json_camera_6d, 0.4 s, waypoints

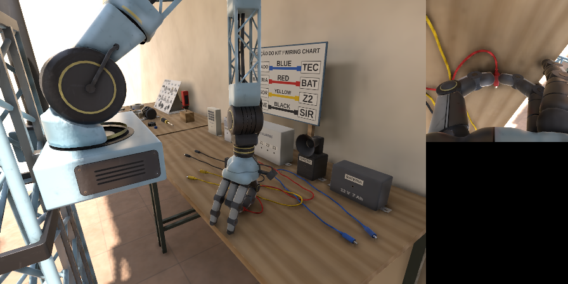R 90 204 730, 1 96 27, -66 21 -72, 6, tips 0 -17 157, 30 97 175, 0 13 160, -30 99 174. Camera 451, -5 -94 -34
{"arm": {"position": [0.090, 0.204, 0.730], "rotation": [0.750, 0.173, -0.639, -0.662, 0.213, -0.719], "gripper": 0.006, "thumb": [0.000, -0.017, 0.157], "index": [0.030, 0.097, 0.175], "middle": [0.000, 0.013, 0.160], "ring": [-0.030, 0.099, 0.174]}}

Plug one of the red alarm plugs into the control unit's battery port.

{"arm": {"position": [0.089, 0.207, 0.731], "rotation": [0.749, 0.187, -0.636, -0.662, 0.246, -0.708], "gripper": 0.019, "thumb": [0.000, -0.023, 0.157], "index": [0.030, 0.106, 0.170], "middle": [0.000, 0.020, 0.160], "ring": [-0.030, 0.108, 0.170]}}
